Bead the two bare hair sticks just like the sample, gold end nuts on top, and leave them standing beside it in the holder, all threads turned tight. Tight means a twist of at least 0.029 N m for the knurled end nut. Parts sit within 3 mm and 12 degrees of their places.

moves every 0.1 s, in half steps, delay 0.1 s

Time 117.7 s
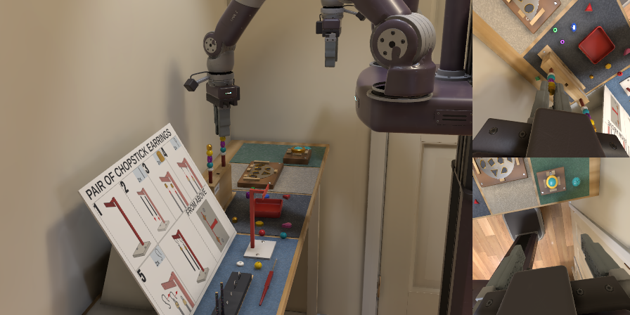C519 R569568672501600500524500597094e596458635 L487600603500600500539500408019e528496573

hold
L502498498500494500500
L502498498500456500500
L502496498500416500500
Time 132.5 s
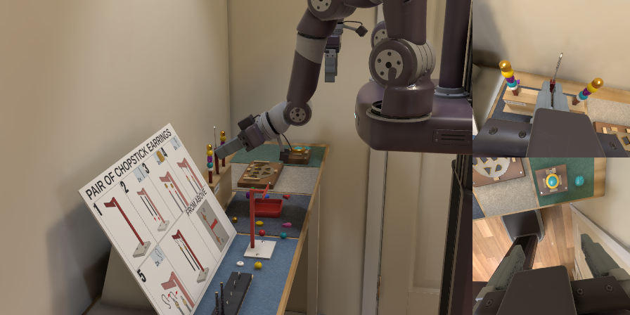C519 R569580672501600500524500597094e596470635 L484608589415550520523500597007e550515563

L500520498500502498500
L502526498e498524500
Re500502498 L502528498e502528496
Re498496502 L500528498e502530498
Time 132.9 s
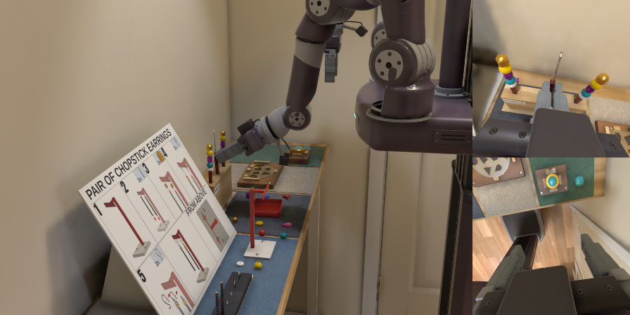C519 R569580672501600500524500597094e596470634 L484611589416550520523500597007e549518563

Re496494504 L500528498e500528498
L498522498
hold
hold
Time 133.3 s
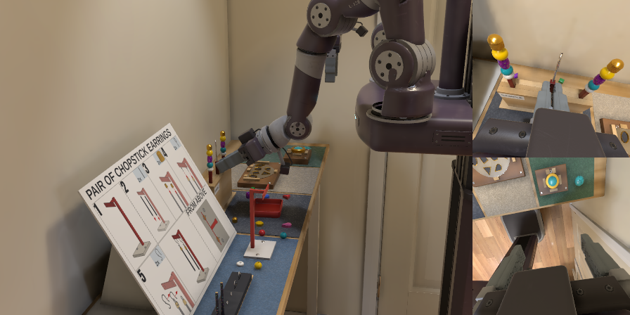C519 R569580672501600500524500597094e596470635 L484617589416550520523500597007e550523563

L498502498500500500515
hold
hold
hold
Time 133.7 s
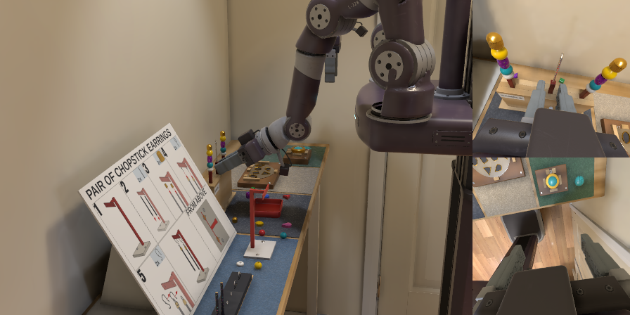C519 R569580672501600500524500597094e596470635 L483617589416550520524500597022e549524563

L506494498
L522478491
L533464483496500500500
Re500502500 L527464463486496498500e510452498
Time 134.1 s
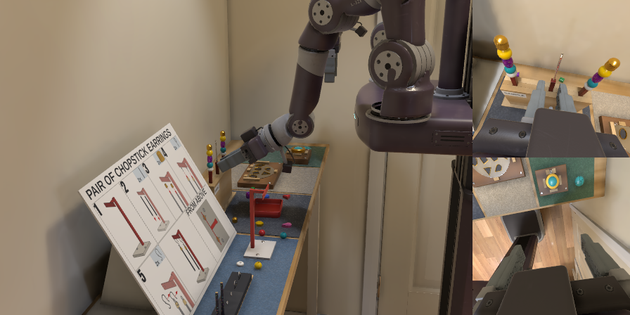C519 R569580672501600500524500597094e596470635 L486614588416550520524500597022e551521562

Re500504500 L510468444474490499500e496454502
Re500504498 L496472434468488499500e494462498
Re502504498 L490474430464488497500e494468492
L489474426464488497500e498474488
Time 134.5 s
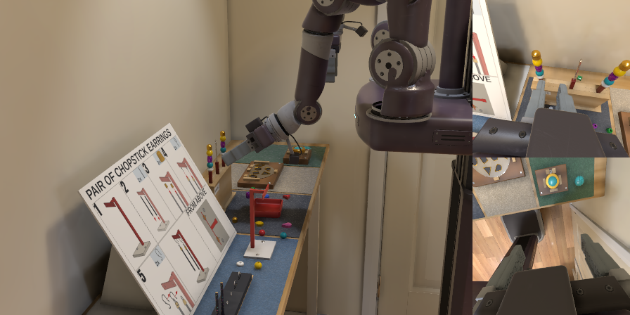C519 R569580672501600500524500597094e596470635 L489608578416553508519516597022e552512561

L491474426464486499500
L493476428464486497500
L498478430464488495500
L501478428468488489500
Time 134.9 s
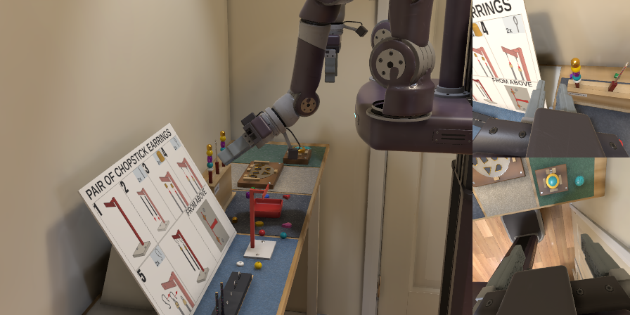C519 R569580672501600500524500597094e596470635 L486603561418555483510544589022e551507559

L503480426469488483500
L507484428471488479500
L512486430471488477500
L514484431471488477500
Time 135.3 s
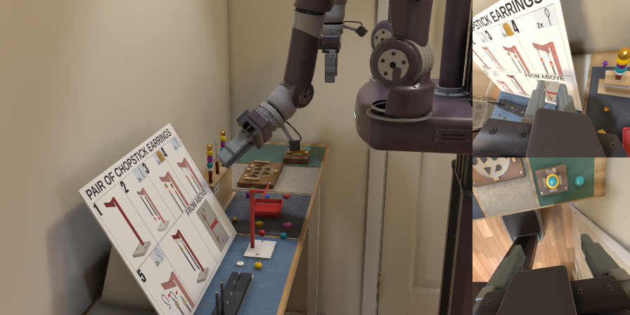C519 R569580672501600500524500597094e596470635 L488599545428559464511561579022e548501556

L514486435471490477500
L518488437475492473500
L522488439481492471500
L524490441485494469500
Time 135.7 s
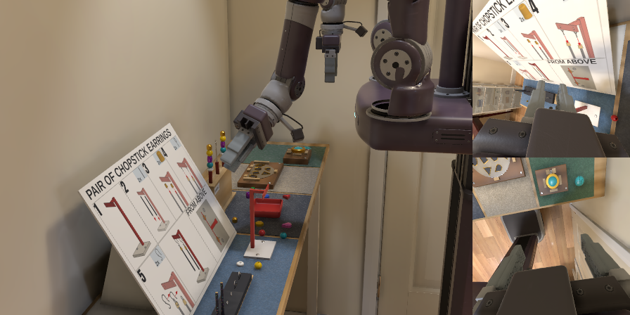C519 R569580672501600500524500597094e596470635 L491597532443563448519572567022e545496553

L526492445487494464500
L528492451489496464500
L528494455491496464500
L529494459493498464500
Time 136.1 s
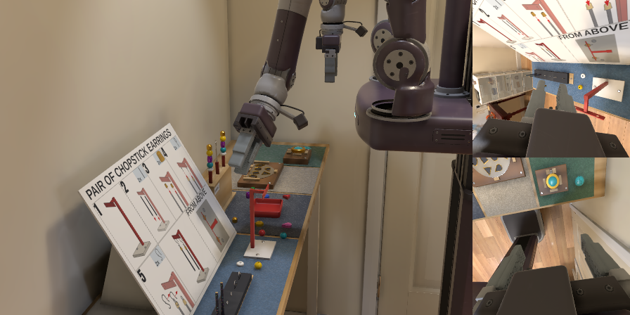C519 R569580672501600500524500597094e596470635 L497595520462571441536570561022e542491548

L529494463499500464500
L527494467505502466500
L525496473509504466500
L523496479511506466500
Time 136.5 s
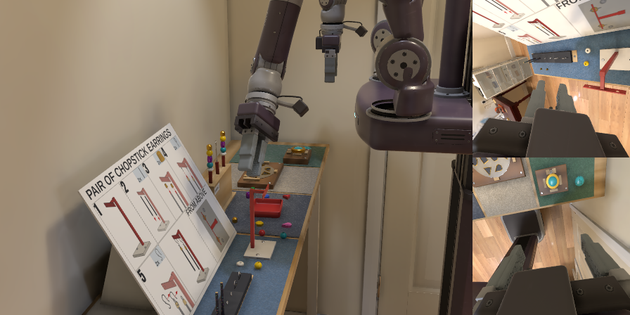C519 R569580672501600500524500597094e596470635 L503594513481579442554558561022e540486543

L521496481513506466512
L517496485515510469500
L512496490519512475500
L508494496523514479500
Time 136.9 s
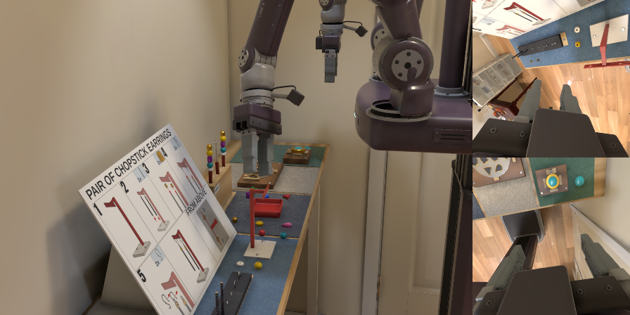C519 R569580672501600500524500597094e596470635 L507594510499588452570535562034e538482537

L502494498525516481500
L496494500527518481500
L490492502527518483500
L480492503526522493500
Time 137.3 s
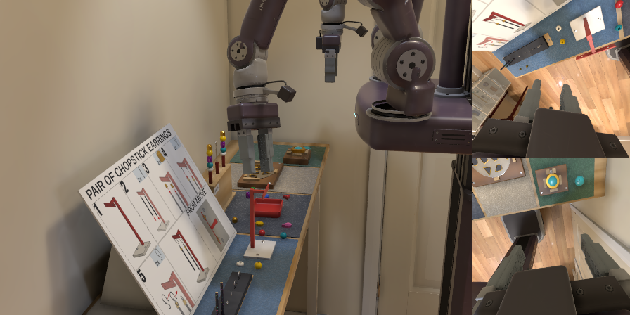C519 R569580672501600500524500597094e596470635 L507593509508595470581512558034e538480531

L472492503526524503500
L468492505528524507500
L466492505526524507500
L468500505522520505500
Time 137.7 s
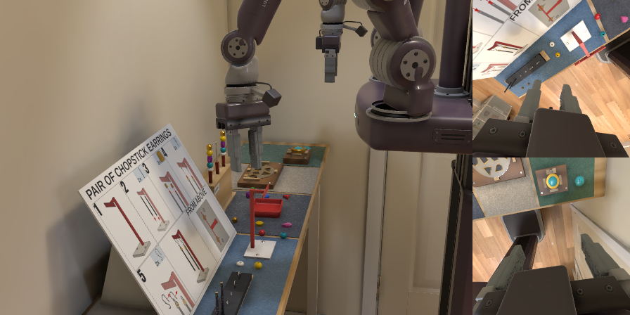C519 R569580672501600500524500597094e596470635 L500591511503599489590502544034e538479526

L472516503518514503500
L484550503510508502500
L498584502
L502600500500502502500
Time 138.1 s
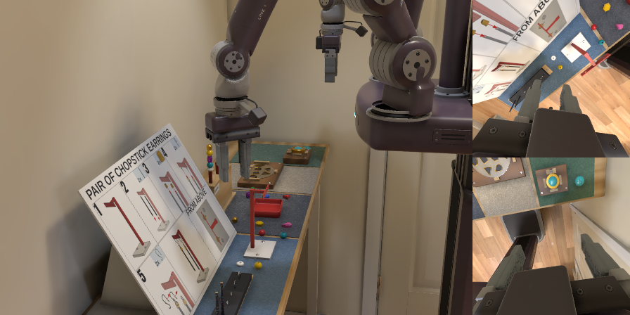C519 R569580672501600500524500597094e596470635 L495599512501600500593499536034e533483522

L504602500
L504602500
L506600502
L506586502
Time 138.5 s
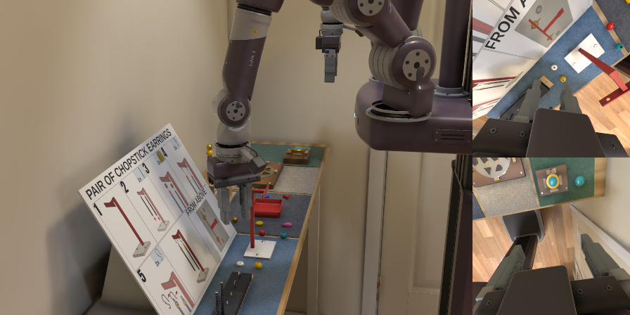C519 R569580672501600500524500597094e596470635 L495621511501600500594499535034e520498518

L504564502
L504536500
hold
hold
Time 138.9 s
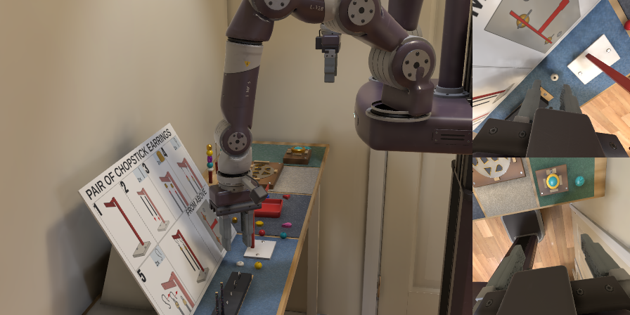C519 R569580671501600500524500597094e596470635 L495633511501600500594499535034e514510517

hold
L502498502
hold
L502498500500500500491
hold
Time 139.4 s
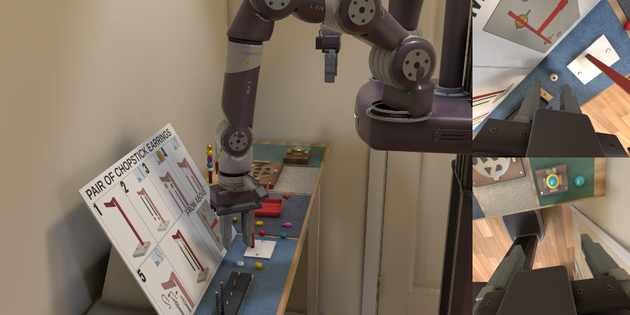C519 R569580672501600500524500597094e596470635 L496633512501600500594500535034e514510517

hold
hold
L504510502
L508528506
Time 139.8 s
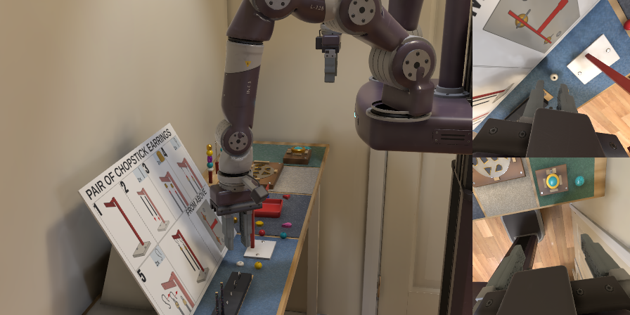C519 R569580672501600500524500597094e596470635 L496633511501600500594499535025e514510517

L508538508500498502500
L504536506
L502530502
L504526500
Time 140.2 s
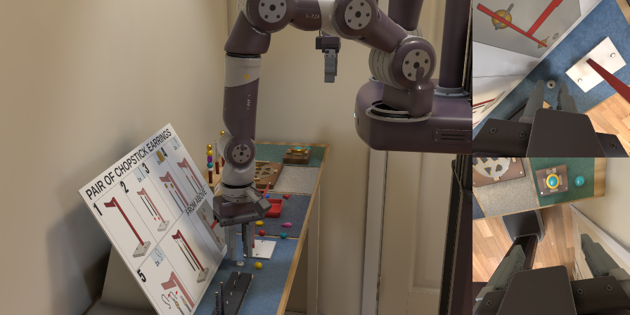C519 R569580672501600500524500597094e596470635 L497640513500600500593500536025e511516517

L502520500
L502512500
L502504500
L502504500
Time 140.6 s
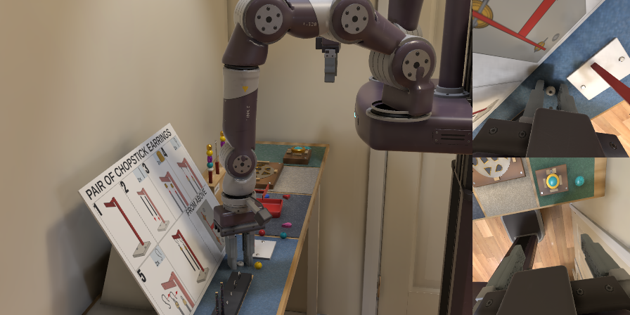C519 R569580672501600500524500597094e596470635 L497645513500600500593500536025e510520516

hold
hold
L502500500
L500498502500500500475
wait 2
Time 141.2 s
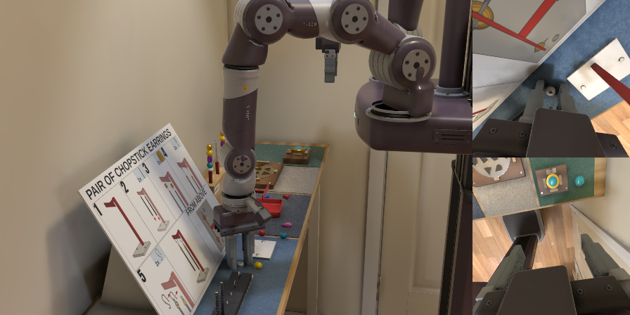C519 R569580672501600500524500597094e596470635 L497645513500600500593500536025e510520516

L502498500
L502492500
L502464500
L500432502
L498410514500492500500
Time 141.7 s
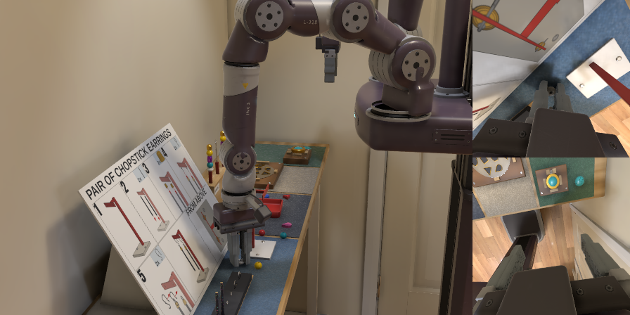C519 R569580671501600500524500597094e596470635 L496642513500600500593500536014e511517517

L497398526500484498500
L495396534500478498500
L495398538502476498500
L494400546502476500500
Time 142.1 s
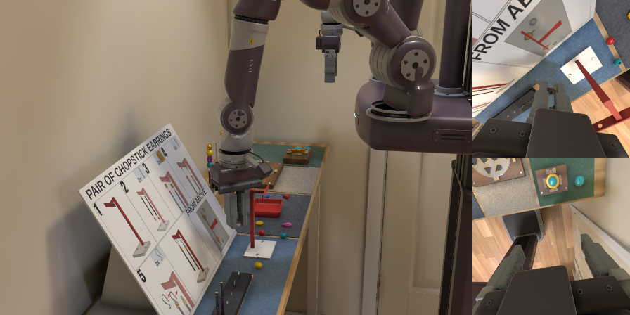C519 R569580672501600500524500597094e596470635 L496621518499600499589501546014e519499523

L490404554502474500500
L488418568502474498500
L487432585502472498500
L483450597502472498500
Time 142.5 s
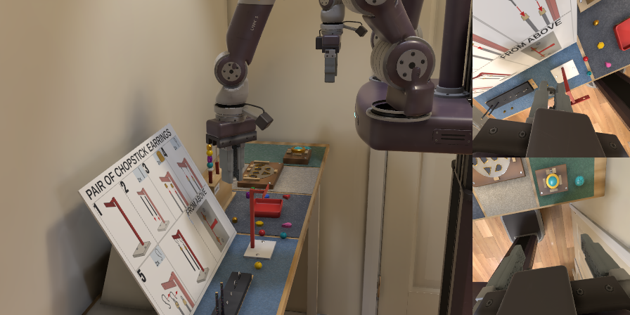C519 R569580672501600500524500597094e596470635 L494601529499600500579501562014e530485532

L484466603502472498500
L484482605502472500500
L484492607502474500500
L482496607502476500500
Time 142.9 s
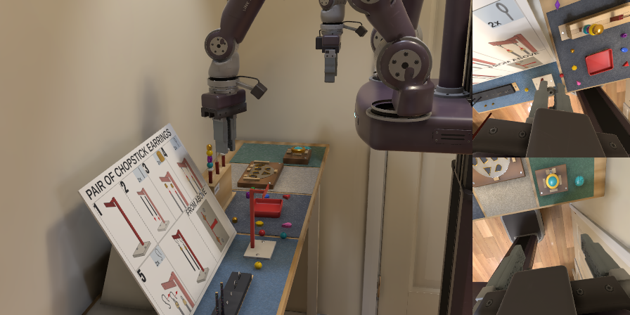C519 R569580672501600500524500597094e596470635 L490594551500600499564501577014e533483544

L482498609502476500500
L484500609502476502500
L484500607502476502500
L485498591504480500500
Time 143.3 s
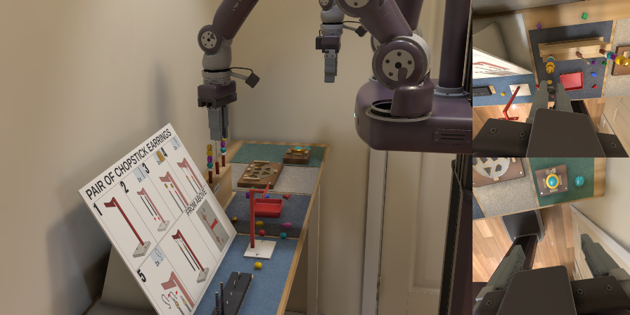C519 R569580672501600500524500597094e596470635 L486593574500600499549501587014e531488556

L490498568504486500500
L495500536502492502500
L500500510
hold
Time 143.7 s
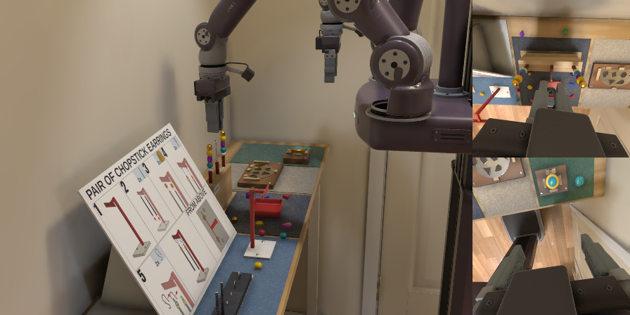C519 R569580672501600500524500597094e596470635 L483593589500600500539500592014e529492564

hold
L500514496
L498528496
L498528498
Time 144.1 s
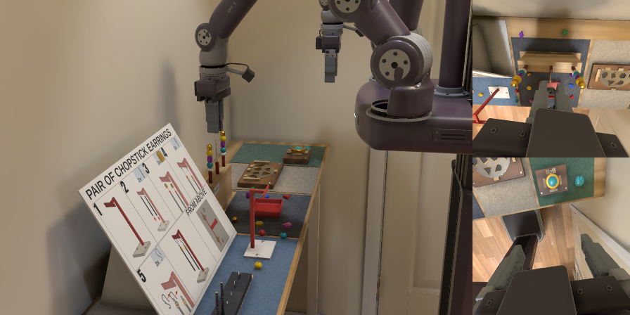C519 R569580672501600500524500597094e596470635 L483594589500600500538500592014e529493564

L500520498
L504522498
L504530498
L504540498
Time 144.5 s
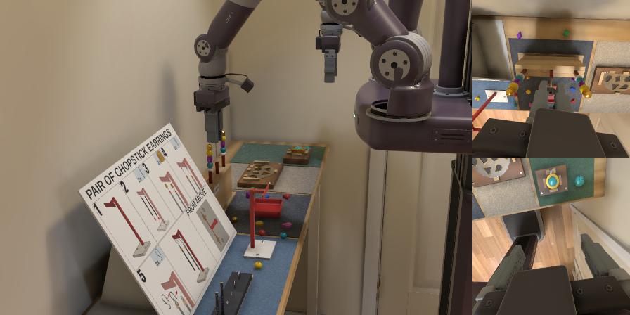C519 R569580672501600500524500597094e596470635 L483600589500600500538500592014e526496565

L504546498
L504544498502500500500
L502540498
L502524498
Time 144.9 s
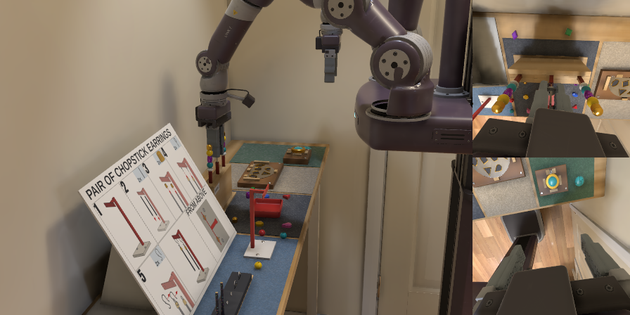C519 R569580672501600500524500597094e596470635 L483610589500600500538500592014e523502567

hold
hold
hold
L502498498500500500512
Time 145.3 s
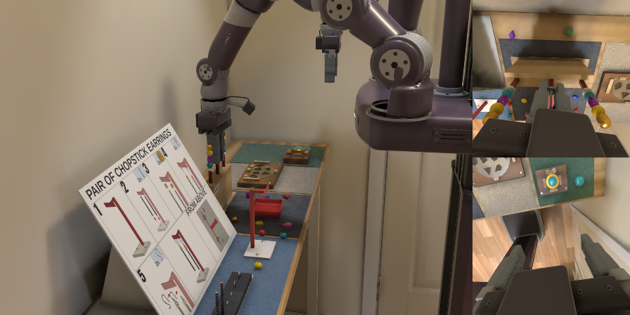C519 R569580672501600500524500597094e596470635 L483613589500600501538499592014e522504567

hold
hold
hold
L506496496
L526488487
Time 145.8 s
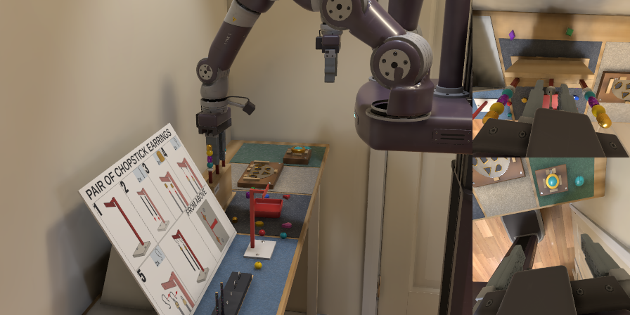C519 R569580672501600500524500597094e596470635 L483613589500600500538500592026e522504567

L551482478
L573496469500496500500
L583516463500490500500
L585526461500488498500
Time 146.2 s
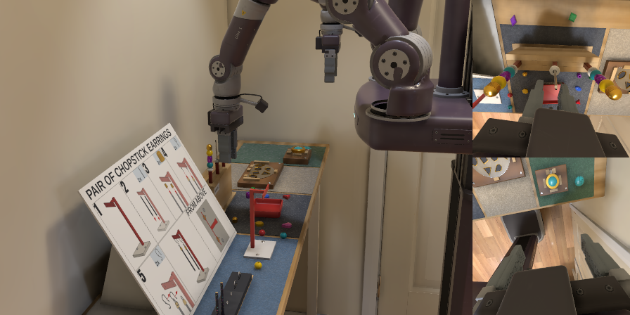C519 R569580672501600500524500597094e596470635 L491611586500600501538499593026e527498566

L587530461498490498500
L587532459498490498500
L583530459500488500500
L571528457500488500500
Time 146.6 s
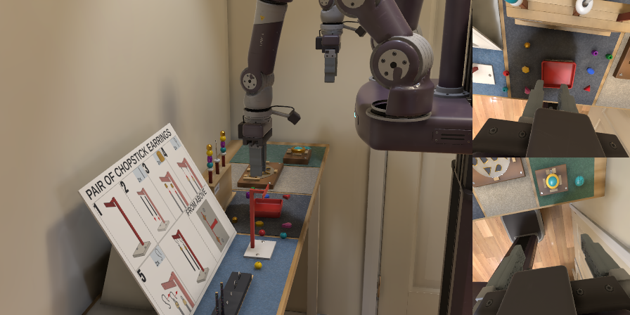C519 R569580672501600500524500597094e596470635 L511619577500600500529500596026e530496565

L555524458500490500500
Re500498500 L546524452500490498508e517520475
Re500496500 L542528436500488498500e536528447
L533530421500486500500
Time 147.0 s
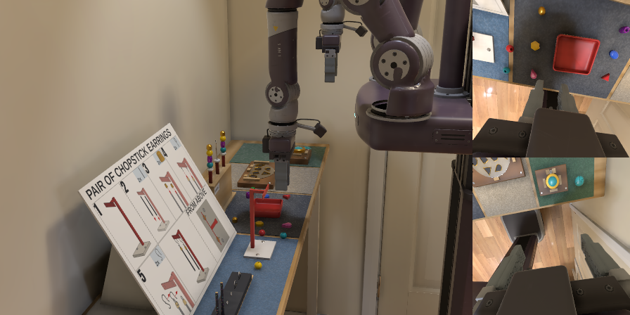C519 R569580672501600500524500597094e596470635 L524625568500600500521500598033e532499563

L513526409500484500500
L493524412500486498500
L483518427500490498500
L480510447498492500500
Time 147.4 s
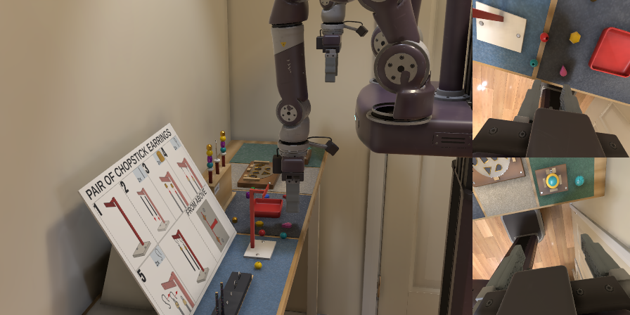C519 R569580672501600500524500597094e596470635 L528631549500600501510499599034e530505549

L487504472
hold
hold
hold
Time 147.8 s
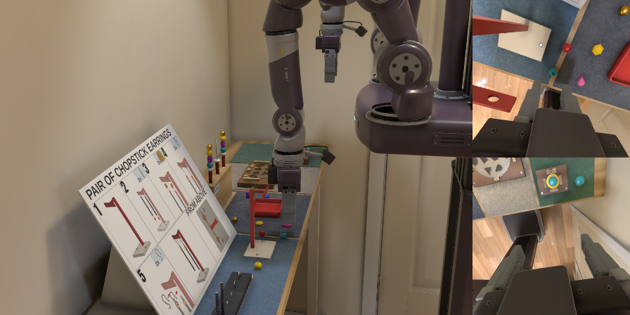C519 R569580672501600500524500597094e596470635 L525633542501600500507500600034e527507542

hold
hold
L500500500
hold
